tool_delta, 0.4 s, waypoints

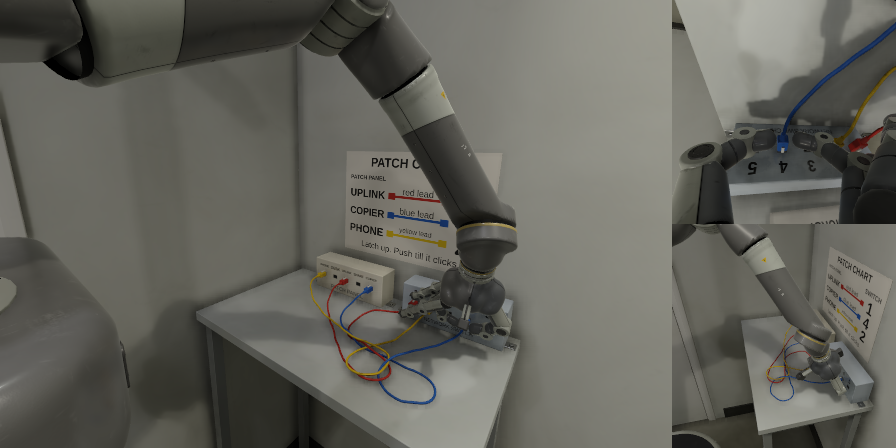R 281 371 599, 14 90 42, -85 -11 52, 19, tips 0 -22 158, 30 125 157, 0 20 160, -30 120 161. Camera 421, 0 23 97, 100 -1 0

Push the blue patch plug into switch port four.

R504500502495499505499t500500501i500500499m500500500r500504495
